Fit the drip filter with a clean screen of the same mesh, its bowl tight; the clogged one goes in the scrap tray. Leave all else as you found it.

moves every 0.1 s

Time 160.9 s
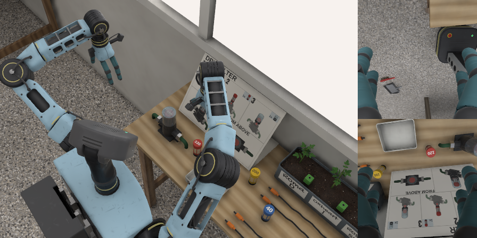C554 R525777453500600500439500579112t519434631i519566631m481566631r481434631e526730377 L433780510500600500560500420112t519566631i519434631m481434631r481566631e372741466

R500499498 L500499498
B502504505
B507515516
B513528530
L497503505 B517539540
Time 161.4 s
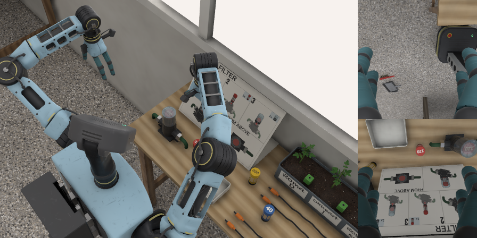C554 R518777466500600500434499576112t519434631i519566631m481566631r481434631e523730388 L423779517500600500565500424112t519566631i519434631m481434631r481566631e366741470

B519544546
B518543545
B515536538
R501498492 B510524526
B505510511
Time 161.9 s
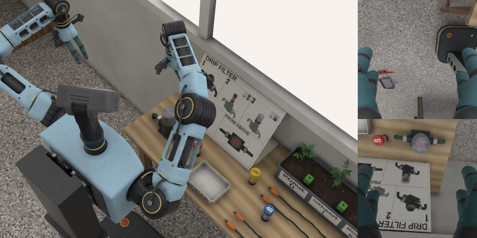C554 R497777497501600499425501566112t519434631i519566631m481566631r481434631e514730420 L396780534501600499575499434112t519566631i519434631m481434631r481566631e346741478

hold
hold
hold
hold
hold
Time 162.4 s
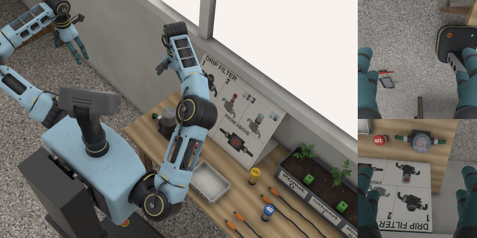C554 R498777496500600500425500566112t519434631i519566631m481566631r481434631e514730421 L397780534500600499575500434112t519566631i519434631m481434631r481566631e346741479

hold
hold
hold
hold
hold
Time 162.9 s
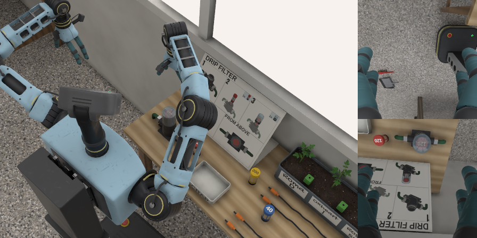C554 R498777496500600500425500566112t519434631i519566631m481566631r481434631e514730421 L397780533500600500575500434112t519566631i519434631m481434631r481566631e346741479

R504500491 L499500499500524500500t500494500i500506500m500506500r500494500e500503502
R510499482 L500499498500549500500t500491501i500508502m500508502r500492502e500504503
R520499468 L501498497500566500500t500486504i500521505m500521505r500479505e500501502
R526499458 L501498497500570500500t500496500i500504500m500504500r500496500e500503503
R531499450 L501499498500570500500
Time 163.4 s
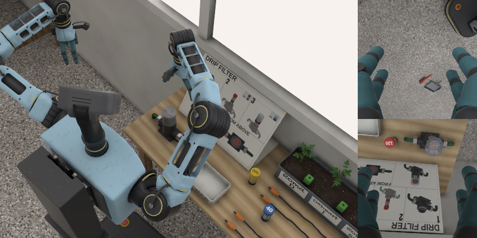C554 R505777485500600501425500566112t519434631i519566631m481566631r481434631e522726412 L397780533500600499504499400092t519555633i519447634m481447634r481553634e346742479

R531499449 L500500499500567500500i500495497m500495497r500505497
R525499458 L499500499500554500500t500499499i500499498m500499498r500501498
R517500470 L499500499500539500500i500502499m500502499r500498499
R513500478 L500500499500528500500t500494501i500510502m500510502r500490502
R511500481 L500500499500523500500t500481501i500529501m500529501r500471501e500512508
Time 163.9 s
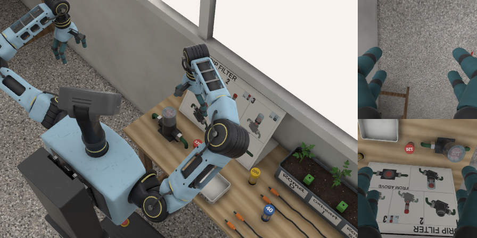C554 R514777471500600501425500566112t519434631i519566631m481566631r481434631e533724396 L397780533500600499441500419091t519554632i519446632m481446632r481554632e345748483

R511499481 L499500498500520500500t500496500i500507501m500507501r500493501e501534519
R511499482 L500499498500514500500t500506499i500493498m500493498r500507498e503536521
R507499487 L502499498
Lt500506499
Li500495499m500495499r500505499
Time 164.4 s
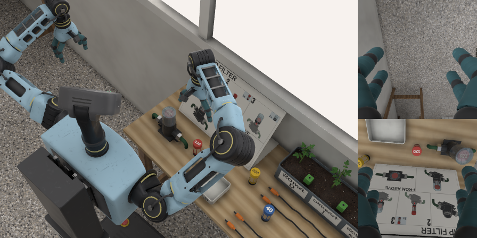C554 R518777465500600500425500566112t519434631i519566631m481566631r481434631e536724390 L397780533501600499426500433089t519554632i519448632m481448632r481552632e345758488

L500499498501500501500
R500500498
hold
L500499499500500500500
hold
R500499498
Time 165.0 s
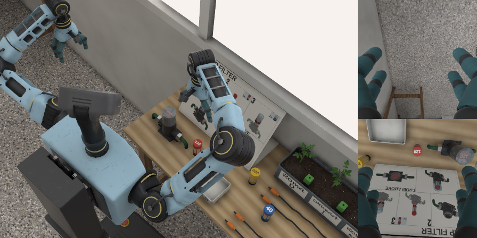C554 R518777465500600500425500566112t519434631i519566631m481566631r481434631e536724390 L397780534500600500426500433091t519554631i519446631m481446631r481554631e345758488

R501499497
hold
hold
hold
hold
R504499492
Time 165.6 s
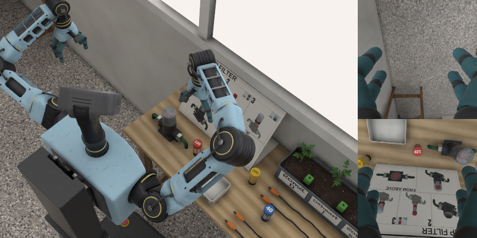C554 R519777464500600500425500566112t519434631i519566631m481566631r481434631e536724389 L397780534500600500426500433091t519554631i519446631m481446631r481554631e345758488

R509499484
R517499473
R523500464
R526500460
R525500460
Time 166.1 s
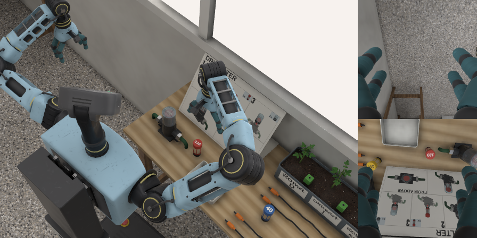C554 R527777451500600501425500566112t519434631i519566631m481566631r481434631e541726377 L397780533500600500426500433091t519554631i519446631m481446631r481554631e345758488

R520499468
R514500476
R508500487
hold
hold
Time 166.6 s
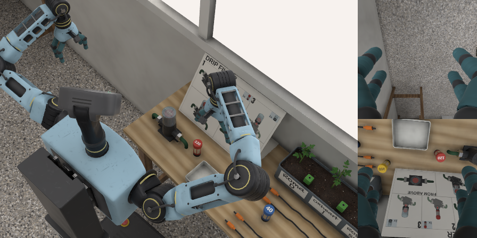C554 R532777444500600500425500566112t519434631i519566631m481566631r481434631e544729368 L397780533500600500426500433091t519554631i519446631m481446631r481554631e345758488

hold
hold
L503501499499501499500
L511507500498501497500e505511510
L524514502496503495500e511516518
L540521503495505492500e517522526
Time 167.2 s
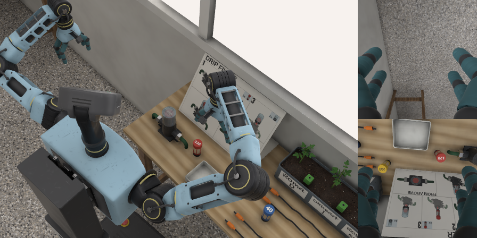C554 R532777444500600500425500566112t519434631i519566631m481566631r481434631e544729368 L401782534503600497425500434091t519554631i519446631m481446631r481554631e347761491

L557526502493507491500e527526533
L574527497492509490500e539528539
Re500498500 L589525489492512491500e551524542
L601522478494514493500e561518541
L607516467497516495500e572508538
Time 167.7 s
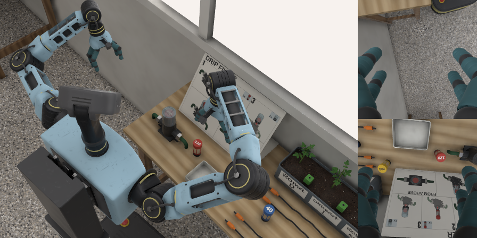C554 R532777444500600500425500566112t519434631i519566631m481566631r481434631e544728368 L435794532514598484416503446092t519554631i519446631m481446631r481554631e366772508

R500499497 L606510455500518498500e578500531
L599506446503518501500e581490523
Re500500500 L589504441506517503500e580481513
L575504441509515504500e576475503
L560505445511513504500e565474496
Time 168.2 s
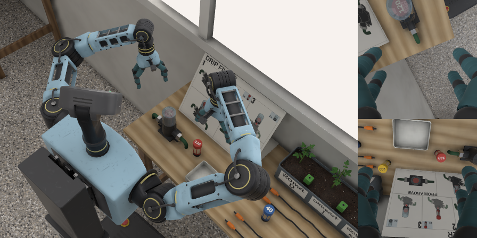C554 R532777444500600500425500566112t519434631i519566631m481566631r481434631e544729368 L478798510505599485405501470092t519554631i519446631m481446631r481554631e402767518

L545505453512511503500e552477492
L532504463511508502500e541479490
L520503475508505501500e529484491
L510502486504503500500
hold
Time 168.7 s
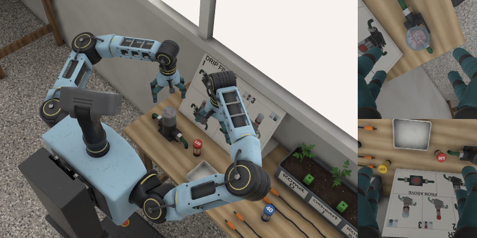C554 R533777443500600500425500566112t519434631i519566631m481566631r481434631e544729368 L492800495500600499402500481092t519554631i519446631m481446631r481554631e419759514

hold
L499499500500500500500
hold
hold
L499506499
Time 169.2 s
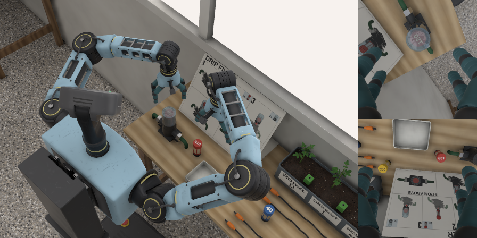C554 R532777443500600500425500566112t519434631i519566631m481566631r481434631e544729368 L492800495500600500402500482092t519554631i519446631m481446631r481554631e420758514

L499513499
L499525499
L498533499
L498537499
L498535499
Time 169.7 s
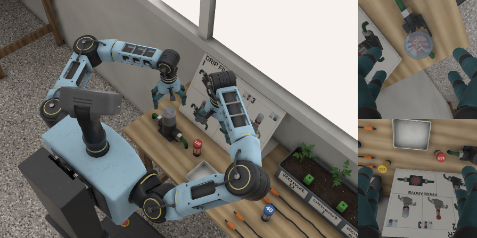C554 R533777443500600500425500566112t519434631i519566631m481566631r481434631e544729368 L492811495499600500402499482092t519554631i519446631m481446631r481554631e419763515

L499528499
L499520499
L499511499
hold
hold
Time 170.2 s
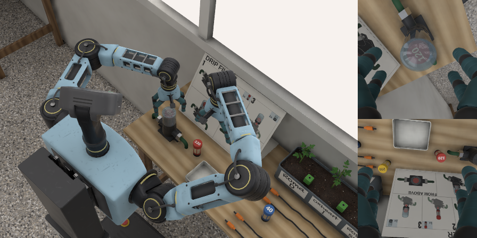C554 R532777443500600500425500566112t519434631i519566631m481566631r481434631e544729368 L492820494500600500402500482092t519554631i519446631m481446631r481554631e419767515

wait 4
L498499500
hold
hold
L499499499
hold
hold
L499506497500510500500t500488500i500512500m500512500r500488500
